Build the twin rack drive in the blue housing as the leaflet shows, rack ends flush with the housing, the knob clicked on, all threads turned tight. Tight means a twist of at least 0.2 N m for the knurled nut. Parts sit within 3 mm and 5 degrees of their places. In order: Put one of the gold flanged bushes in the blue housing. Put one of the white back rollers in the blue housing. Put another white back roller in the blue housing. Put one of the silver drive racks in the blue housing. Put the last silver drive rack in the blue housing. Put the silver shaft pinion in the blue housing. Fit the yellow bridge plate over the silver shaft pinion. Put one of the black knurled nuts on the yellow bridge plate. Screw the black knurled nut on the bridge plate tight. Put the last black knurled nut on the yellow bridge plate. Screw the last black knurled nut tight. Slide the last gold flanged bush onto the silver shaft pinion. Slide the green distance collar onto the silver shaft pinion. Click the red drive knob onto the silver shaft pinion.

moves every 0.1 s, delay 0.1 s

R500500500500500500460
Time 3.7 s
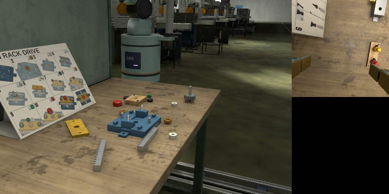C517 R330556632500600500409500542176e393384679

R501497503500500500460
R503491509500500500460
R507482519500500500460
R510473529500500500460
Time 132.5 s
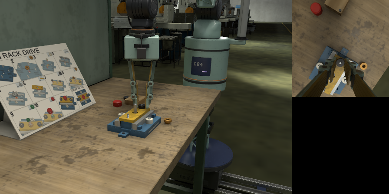C517 R498578492500600500600500497026e537417572

hold
hold
hold
hold
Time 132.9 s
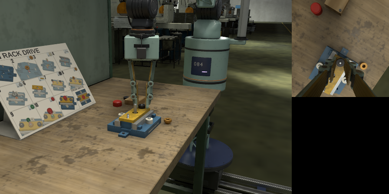C517 R498578492500600500600500497026e537417572

hold
hold
hold
hold
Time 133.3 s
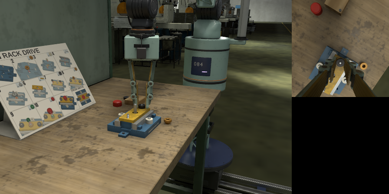C517 R498578492500600500600500497026e537417572

hold
R500500500500500500510
hold
hold
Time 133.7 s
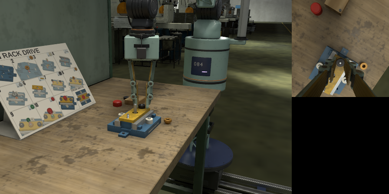C517 R498578492500600500600500497026e537417572

hold
hold
hold
R500492500500500500507
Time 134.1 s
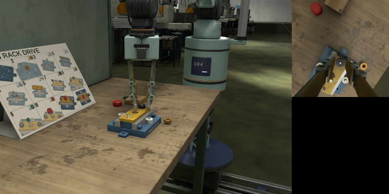C517 R498578492500600500600500497036e537417572

R499484503500499500500
R495481519500495500500
R489485538500490500500
R485494553500481500500
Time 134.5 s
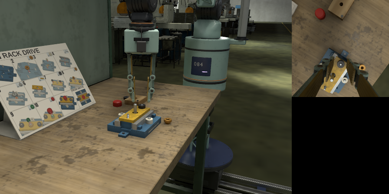C517 R496573497500600500600500502043e537412575

R483501559501474500500
R482507562501471499500
R482507563502470499500
R482507563502470500500
